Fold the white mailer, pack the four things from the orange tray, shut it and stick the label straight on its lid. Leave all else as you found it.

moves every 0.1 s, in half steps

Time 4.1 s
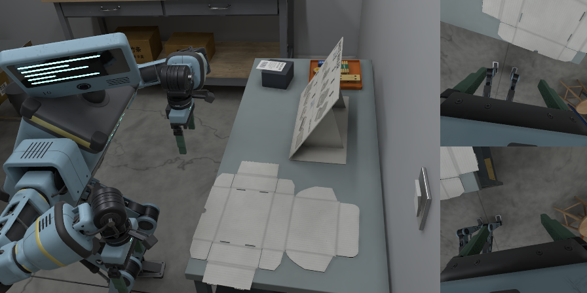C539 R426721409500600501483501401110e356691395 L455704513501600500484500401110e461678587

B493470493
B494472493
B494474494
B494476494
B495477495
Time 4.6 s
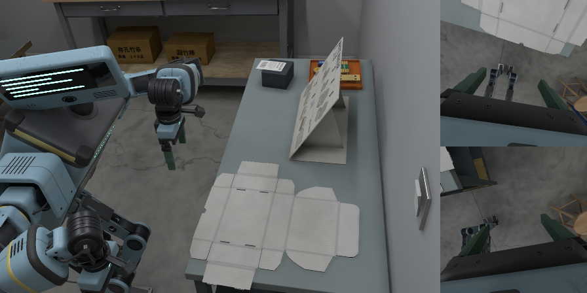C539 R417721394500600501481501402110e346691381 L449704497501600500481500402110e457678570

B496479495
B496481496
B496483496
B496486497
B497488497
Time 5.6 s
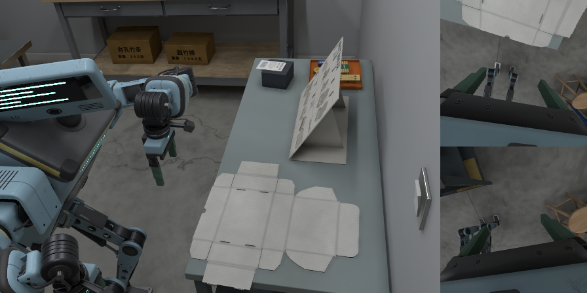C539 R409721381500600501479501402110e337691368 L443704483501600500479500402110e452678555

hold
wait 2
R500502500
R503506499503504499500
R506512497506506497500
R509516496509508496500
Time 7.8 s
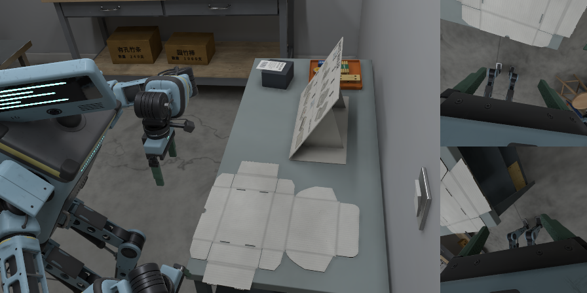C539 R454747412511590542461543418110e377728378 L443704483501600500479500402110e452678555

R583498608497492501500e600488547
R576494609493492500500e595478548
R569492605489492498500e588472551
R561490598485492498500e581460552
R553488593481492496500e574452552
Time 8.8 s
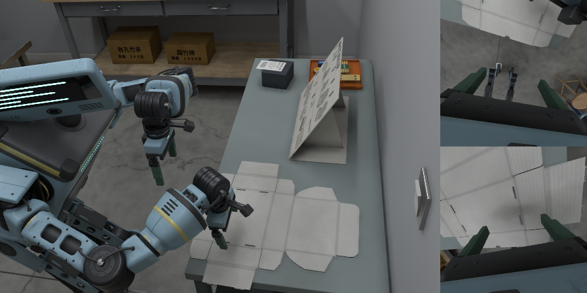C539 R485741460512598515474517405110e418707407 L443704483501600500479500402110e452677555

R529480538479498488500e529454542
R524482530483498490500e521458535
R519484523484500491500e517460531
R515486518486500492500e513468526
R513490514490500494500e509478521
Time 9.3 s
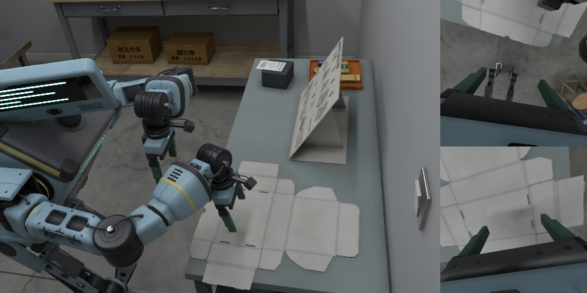C539 R491736467521598498476503403110e424696416 L443704483501600500479500402110e452678555

R510492510493500496500
R506494506495500497500
hold
hold
hold
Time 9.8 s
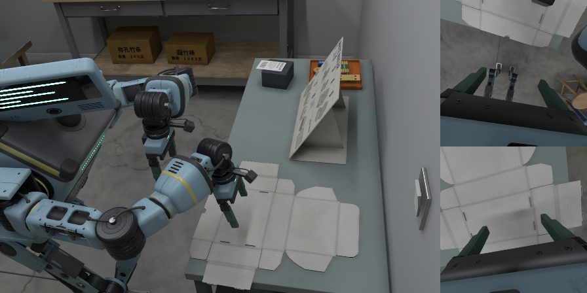C539 R493735469524597494476500403110e425694419 L443704483501600500479500402110e452677555

R498530499500500500470 L502514513501520494460e501488522
R498554499 L502532529501542487500e503478543
R500546500 L504546541502562480500e501468565
R500522500 L506556550502574476500e504484569
L506558554503580474500e509512568
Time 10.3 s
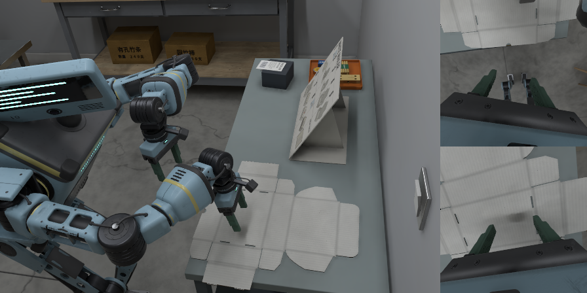C539 R493744469524597494476500403080e424698418 L444713491515599498441508420070e452673567

L506560554502580476500e511532569
L508560553502580476500e509540577
R500502500 L506562554503580474500e503542578
L506560554503580474500
Re500496500 L505556551504578477500e492556590
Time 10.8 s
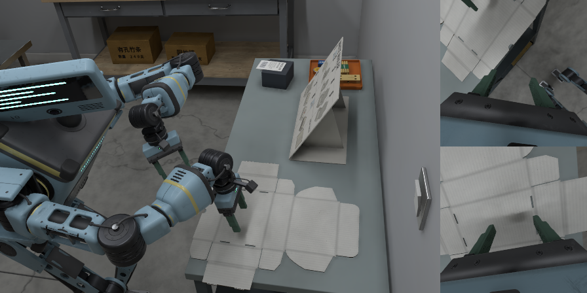C539 R493744469524597494476500403080e424698418 L446730506532593482406529482070e454683589

L504548541504564481500
L504534530502546485500
L502520517501528491500
L501510510500512496500
L501504503501504498500
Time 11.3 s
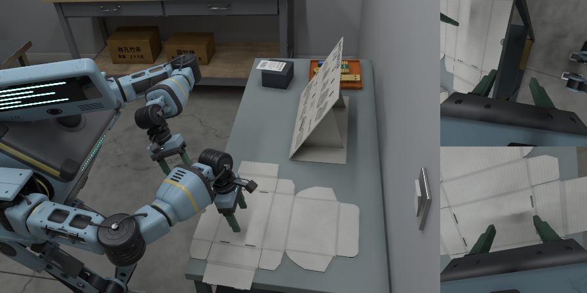C539 R492744469524597494476500403080e424698418 L447738513535589471411541519070e451692603

hold
hold
hold
R503528495
R507556492500502500500
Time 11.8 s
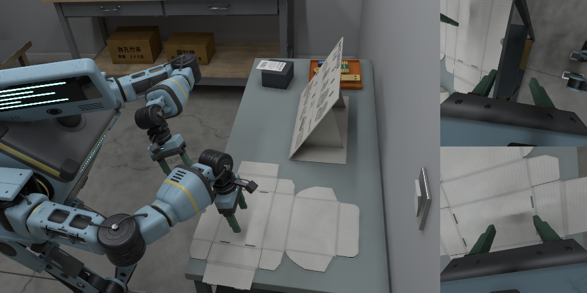C539 R493746468524597494476500403080e424699418 L447738513535589471411541519070e451692603

R505556491
R503536495
R501526498
R497522501
R484514504
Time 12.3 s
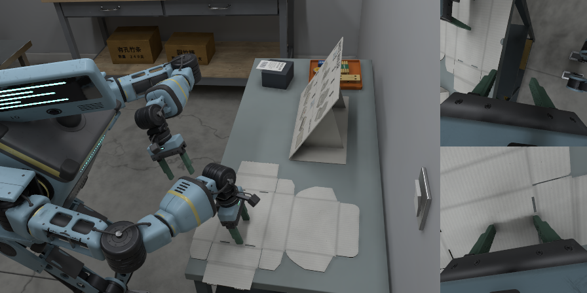C539 R494755467524597494475500403080e424704417 L447738513535589472411541519070e451692603

R465512508502498501500
R447512511e487502471
R434512515502498501500
R429512514502498501500
R431512515502498504500
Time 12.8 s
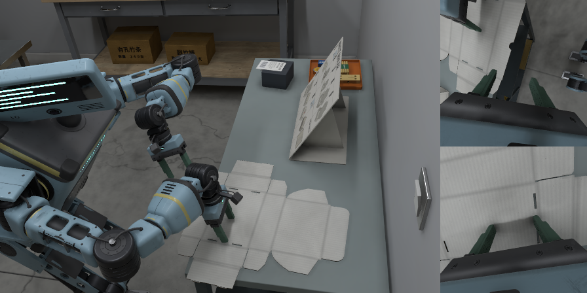C539 R481756470525597493478499403080e421704411 L447738513535589471411541519070e451692603

R441512514502498504500
R453512510
R471510506
hold
R496510500503500502500
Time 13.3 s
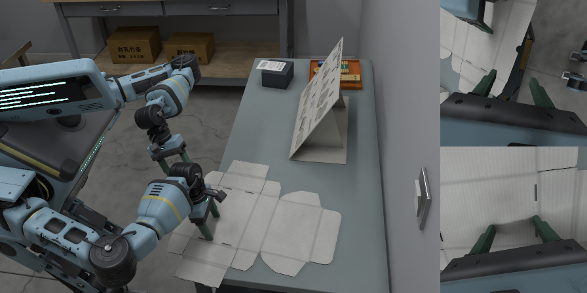C539 R471756472525597494479499402080e419705408 L447738513535589471411541519070e451692603

hold
hold
R497500501
R501490498504502505500
R520490493509512521500 L507508495500502500500
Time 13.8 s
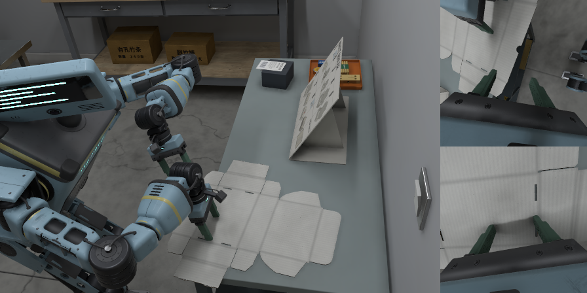C539 R471755472523597495479500402080e419705408 L447738513535589472411541519070e451692603

R538498487511522537500e522494538 L515516490500506500500
R541506489513522538500e523498544 L520524486500508500500
R525510493509514521500 L527532481498510499500
R505518499 L533540475500512500500
R498520499 L537542473500514500500
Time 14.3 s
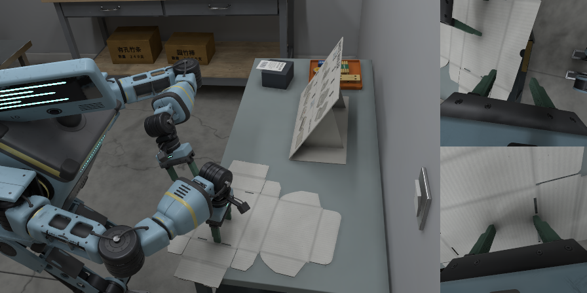C539 R478756470500600501465501406080e423705415 L453745508532590469412540526070e452697602

R498524499 L537544473498514499500
L537548480
L534536485
L529496489
L529458489e503470495
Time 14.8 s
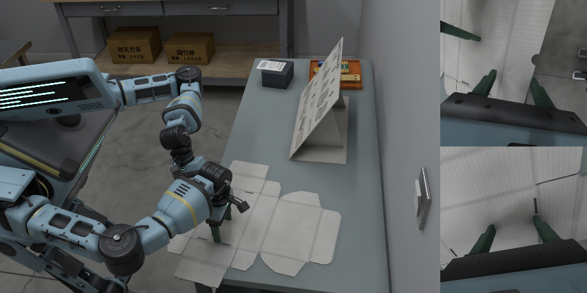C539 R478756470500600499465499406080e423705416 L462753504530590467414540532071e452702599

L536442486e504462493
L543444481498500499500e504468489
R496524502503498502500 L552452482
L558460483
L562476481
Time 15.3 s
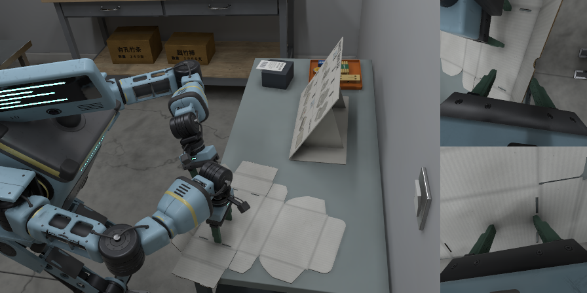C539 R479756469501600499465499406080e423705416 L472741500529590467414540533071e453695596

L563494479
L563514479
R496522502 L556526479
L544532484
L529532489e503510488
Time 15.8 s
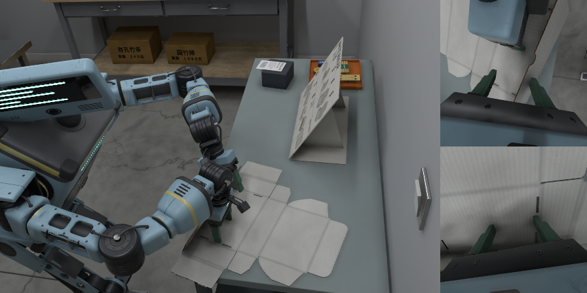C539 R479756470500600498465499406080e423705416 L486744495529590467414540532070e455698590

L516522496
hold
hold
hold
hold
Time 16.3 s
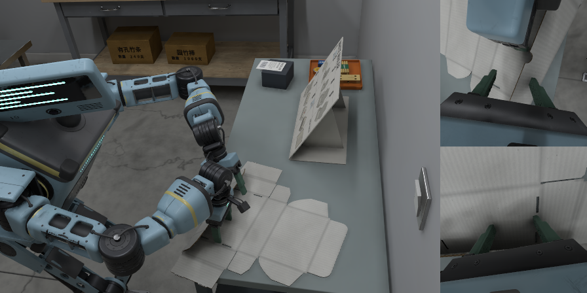C539 R479756470500600498465499406080e423705416 L487746495529590467414540532070e455698589

hold
hold
L501504503
L492494507
L479484509502500501500
L464476514506498506500
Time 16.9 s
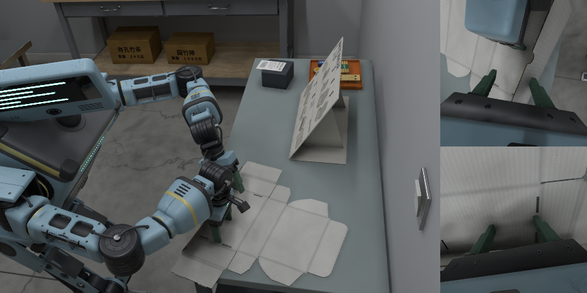C539 R479756470500600499465499406080e423705416 L485744496529590467414540532070e455697591

L453480517511498513493
L448498518519496523500
L446516517529496530487
L457536514531496530500
L468548511529498526479e505502459
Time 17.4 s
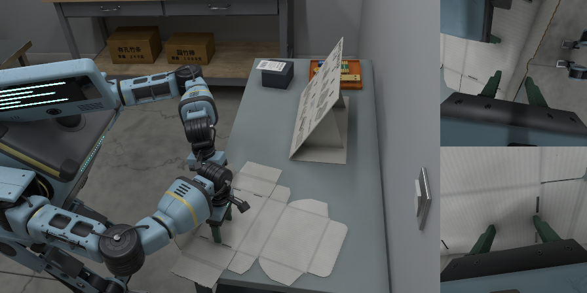C539 R479756470500600499465499406080e423705416 L472745501511599487407515534051e456694585

L479546509523498520500e504506461
L488532505518498513500
L494520503509500508500
L497508501503500502470
hold
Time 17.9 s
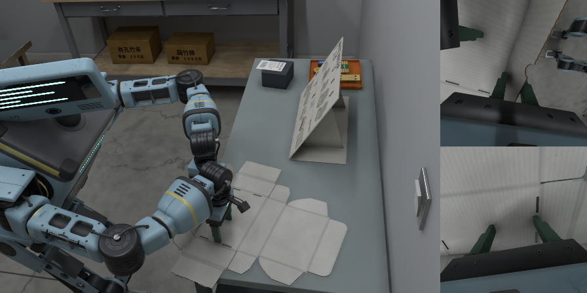C539 R478756470500600499465499406080e423705416 L469751501501600499406501535019e456695579

hold
hold
hold
hold
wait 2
R504494489
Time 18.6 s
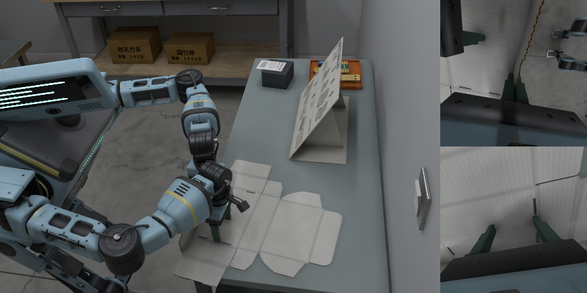C539 R478756470500600499466499406079e423705416 L469751501502600499407502536003e456695579

R509464477504504500500
R514436464517526503500
R514426455528552507500 L500512504501498503500
R515432446537574512500e471486446
R517438443540584514500
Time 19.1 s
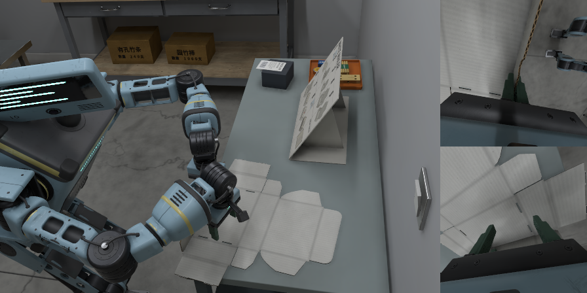C539 R481742460498598518435512425080e419701407 L469751502501600500406501535002e456695579

R518440441543590513500
R518442441545590514500
R517446443545590514500
R517452447545588519500e450506446
R514464460546576540500
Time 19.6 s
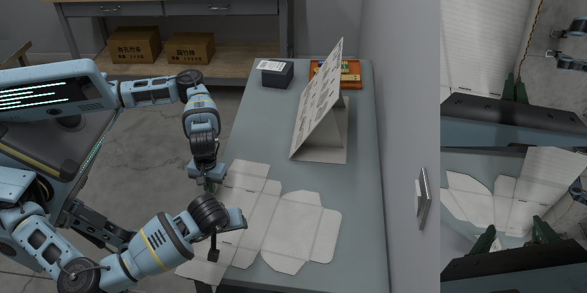C539 R486726445516584552401515506080e406703391 L469751502501600500406501535002e456695579

R512478475549560559500 L500510504499498502500
R512488484550552569500 L497502505495498504500
R511486485552552570500 L494490506489498507500
R509486484552552570500 L490474506480498507500
R509488484551550567500 L487462506477500508500
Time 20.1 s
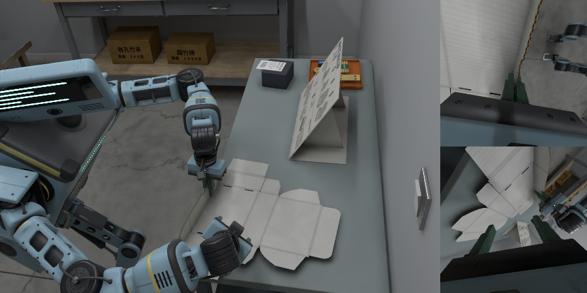C539 R489721439508558581430446547080e408707394 L467749503498600493406500535002e456696584

R507490488545542558500e491518492 L487462511475500511500
R507496492534532545500 L488464514473500510500
R507504511518520524500 L489470515477498508500
R507514532 L490478513483498506500
R508522551 L494488506490500506500
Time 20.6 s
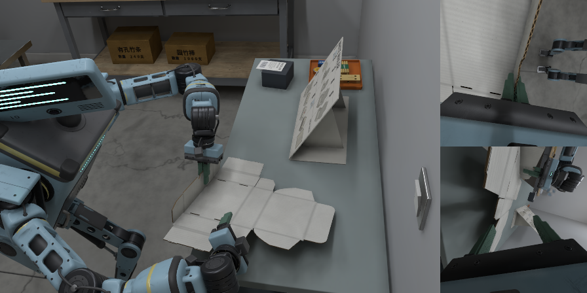C539 R490721441514539591466416542080e406711392 L464740506491596473406501534002e453697597

R509528561
R511528564500500500500
R510528563e513508514
R508522553e514502512 L500500500
R506516541500500500460e510502510
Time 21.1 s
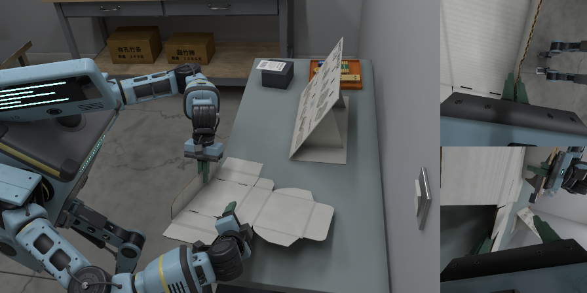C539 R493728457514540591465416542080e409715396 L464740506489595472406500535002e453698598

R503510523500500500460
R500504507500500500460
R500500500500500500460
R500500500500500500460
R500500500500500500464
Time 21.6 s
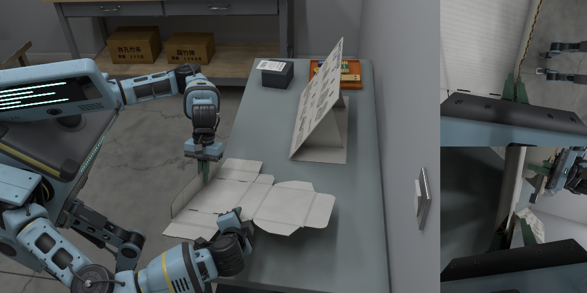C539 R493730460514540591466416542021e409715397 L464739506489595471406500535002e453698598

hold
hold
hold
hold
hold
